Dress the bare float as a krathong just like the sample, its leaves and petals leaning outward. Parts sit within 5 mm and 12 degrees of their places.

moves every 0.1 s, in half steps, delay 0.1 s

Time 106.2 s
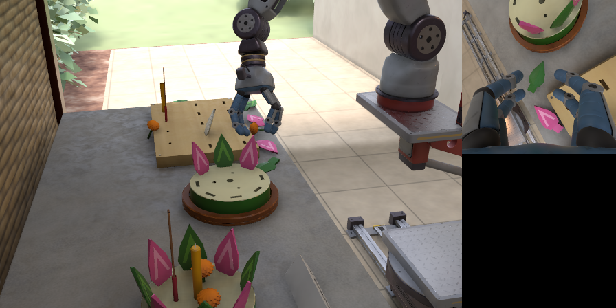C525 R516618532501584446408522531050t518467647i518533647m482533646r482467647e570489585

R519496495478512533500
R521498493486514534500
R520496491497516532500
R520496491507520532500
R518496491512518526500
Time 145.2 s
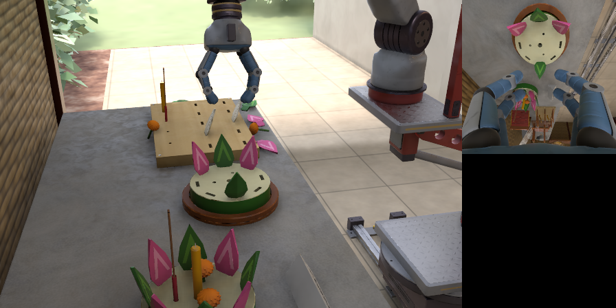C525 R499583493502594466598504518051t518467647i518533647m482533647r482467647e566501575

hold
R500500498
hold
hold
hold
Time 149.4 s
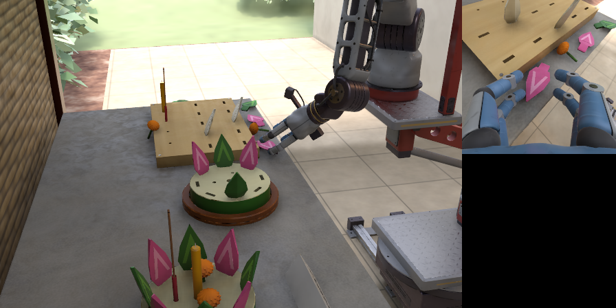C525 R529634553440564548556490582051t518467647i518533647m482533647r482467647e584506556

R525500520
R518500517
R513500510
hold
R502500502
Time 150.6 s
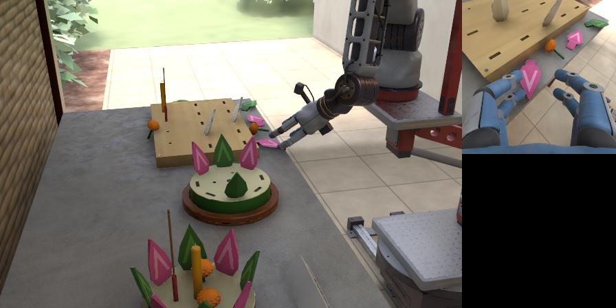C525 R534631557440564548556490583051t518467647i518533647m482533647r482467647e587502559

R473466502496502514500
R461476504497502520500
R461488504497502518500
R473492502498500512500
R488498500
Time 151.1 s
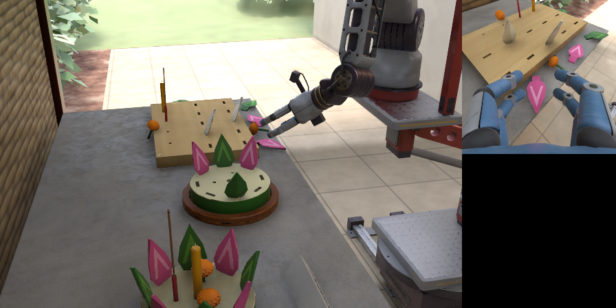C525 R527624558434558547557499582051t518467647i518533647m482533647r482467647e586501562

hold
hold
R500500500
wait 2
R500506500498500498500
R498514500
R498528500498498498500
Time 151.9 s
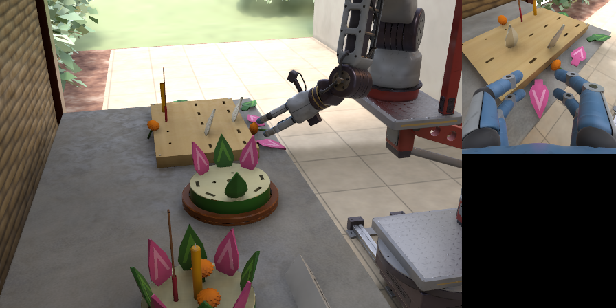C525 R526625558433558546557500582051t518467647i518533647m482533647r482467647e585501561

R498536498498498498500
R500538500
R500532500
R500524500
R500514500
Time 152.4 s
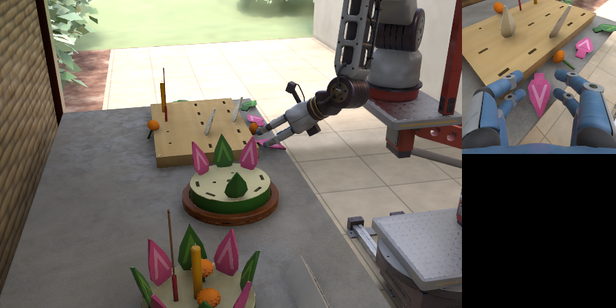C525 R525633558433559546556500583051t518467647i518533647m482533647r482467647e582507557

R500508500
hold
R500500500500500498500
hold
hold
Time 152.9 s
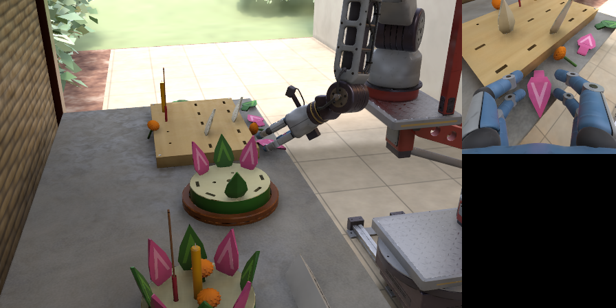C525 R525634558434560546556499583051t518467647i518533647m482533647r482467647e582507557

hold
Rm500488500r500512500
Rm500490502r500509502
Rm500490502r500509502
Rm500490501r500509501
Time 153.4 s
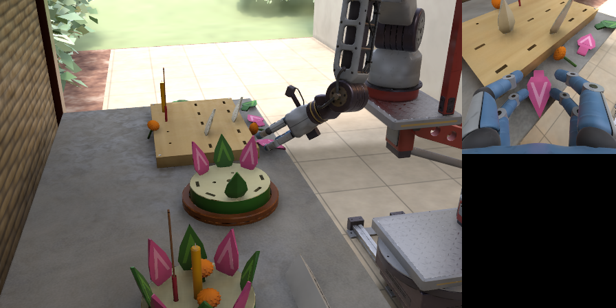C525 R525634558434560546556499583051t518467647i518533647m482526649r482473649e582507557

Rm500488499r500511500
R500502500m500487498r500513499
Rm500487498
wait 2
R502492500
R504480499
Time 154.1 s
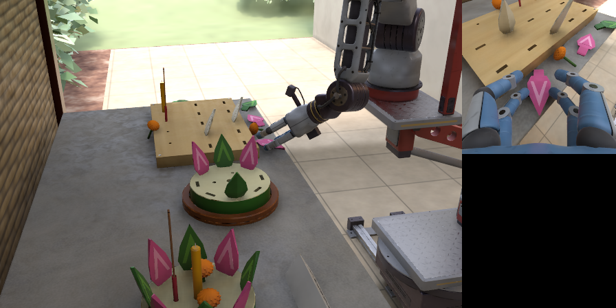C525 R526634557434560545556499583051t518467647i518533647m482525651r482474651e582507557

R509460497
R511446496498500500500
R507432493490504500500r500513497
R500428490482508501500
R490418476469514501500
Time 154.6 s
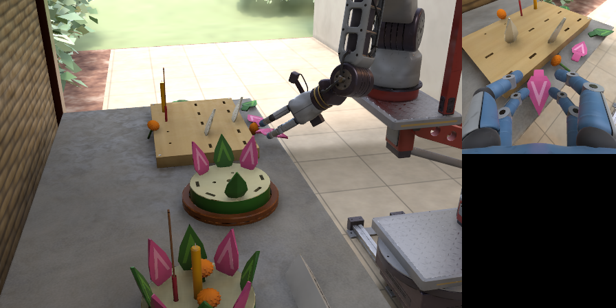C525 R527622556434561544558503582051t518467647i518533647m482525651r482474651e588496566

R481412456462520500500
R470416436454526499500
R464432423450528498500
R461448415448532496500
R459458412446534493500
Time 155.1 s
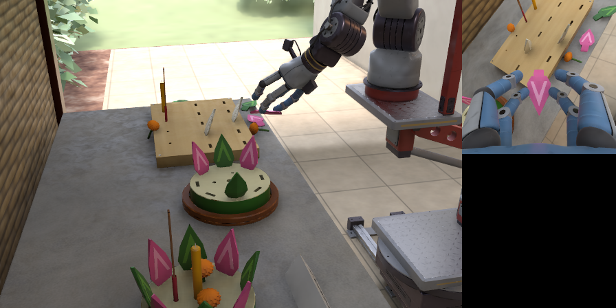C525 R520602540443577529574533559051t518467647i518533647m482525651r482474651e591487579

R458470410446536493500
R457478412447536491500
R460486410449536488500
R459490412450538486500
R458496410452540484500
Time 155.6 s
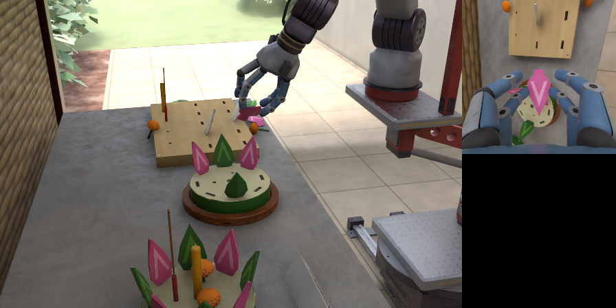C525 R511597519455589511588543519051t518467647i518533647m482525651r482474651e585491577

R458500410454540483500
R458506408455540481500
R458512406457540479500
R455522404459540477500
R457528404461538476500
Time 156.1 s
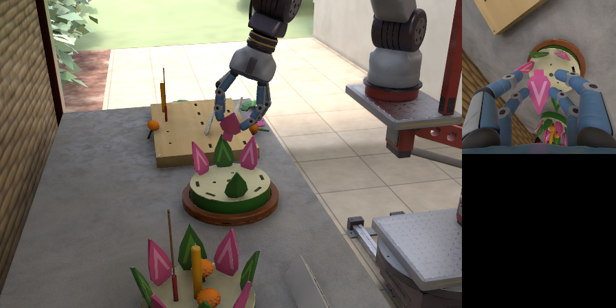C525 R500598495469594489592527471051t518467647i518533647m482525651r482474651e573502568

R459536412467534477500
R465542426473528481500
R476550448480520485500
R487548469485514490500
R494540487
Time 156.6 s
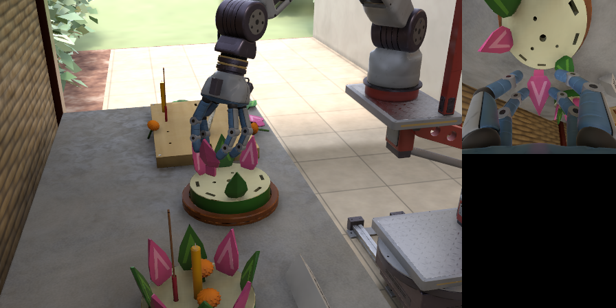C525 R492608477480594473584502445051t518467647i518533647m482525651r482474651e563518560

R499528496
hold
hold
hold
hold
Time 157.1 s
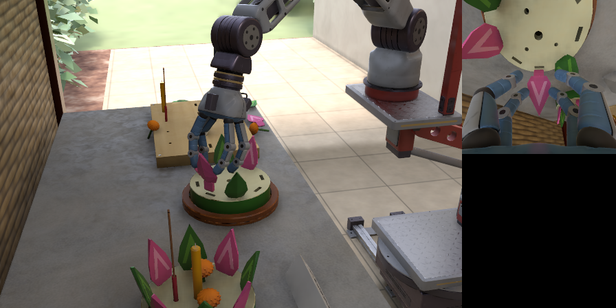C525 R491613476480594471583500444051t518467647i518533647m482525651r482474651e562520560

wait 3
R502502500
R504504503
R506506503500502500500
R506506503502502500500
R504506501
R500506500
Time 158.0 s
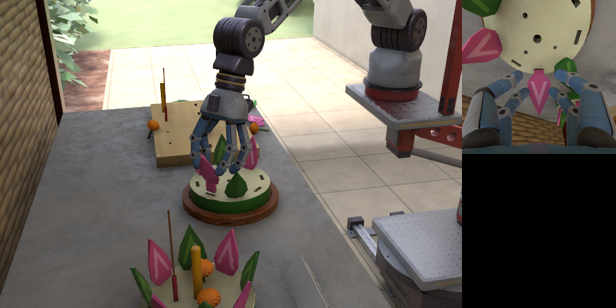C525 R492614476480594473582501443051t518467647i518533647m482525651r482474651e562519560

R498504498
R497504495
R499506496
R498510500
R500510500
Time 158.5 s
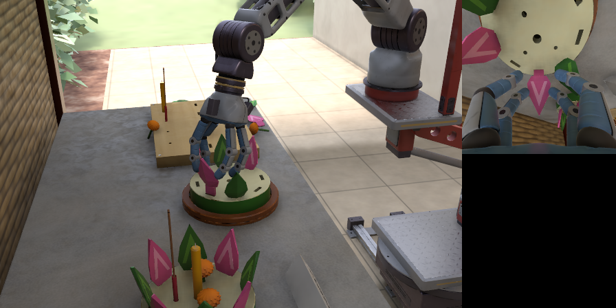C525 R492616476480594473582501443051t518467647i518533647m482525651r482474651e562520559

R500512500
R500512500
R500512500
R500512500
R500512500
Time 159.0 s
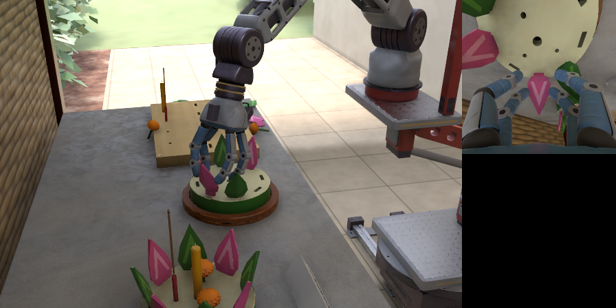C525 R492619476480594473582501443051t518467647i518533647m482525651r482474651e561522558

R500510500
hold
R500502500
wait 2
Rm500506500r500497500
Rm500509500r500495500
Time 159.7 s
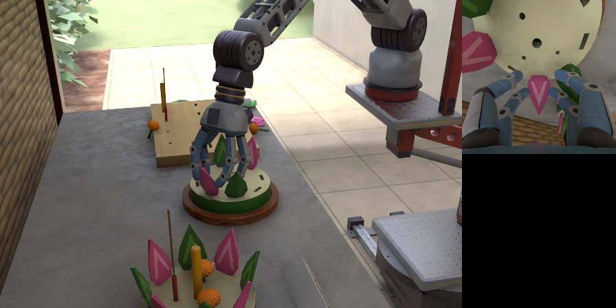C525 R492620476480594473582501443051t518467647i518533647m482526651r482474651e561522558

Rm500510500r500494500
Rm500505499r500497499
Rm500500498r500498498
Rm500501498r500500498
Rm500498498r500501499
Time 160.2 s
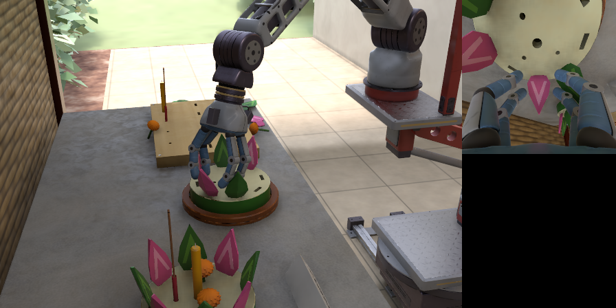C525 R492620476480594473582501443051t518467647i518533647m482533649r482469650e561522558

Rm500498499r500501499
hold
Rm500499499r500500498
hold
Rm500500499r500499499
Rm500501499
R500494500m500503499r500497499
R500482500
R501466504498504500500
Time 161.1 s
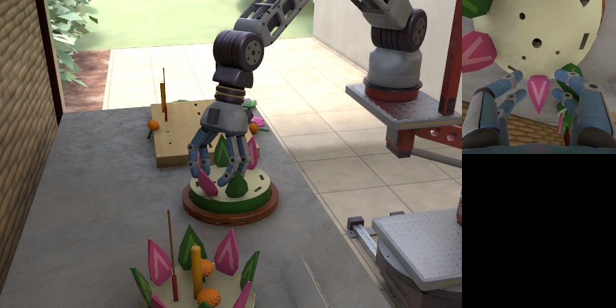C525 R492619476480594473582501443051t518467647i518533647m482532647r482469647e561522558

R502450511496508497500r500499500
R503442531492516497500
R505444558489524494500
R510450589485534492500
R513458609482542487500
